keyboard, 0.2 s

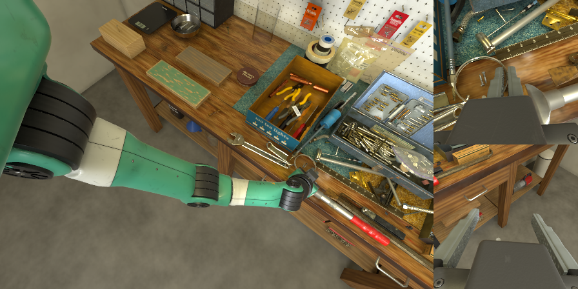R 348 589 -236, 84 54 6, 7 0 -100, 80. L 337 695 220, 61 64 46, 60 0 -80, 6. Base. Camera 719, 0 90 43, 100 0 0

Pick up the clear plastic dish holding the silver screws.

L> r1 x3
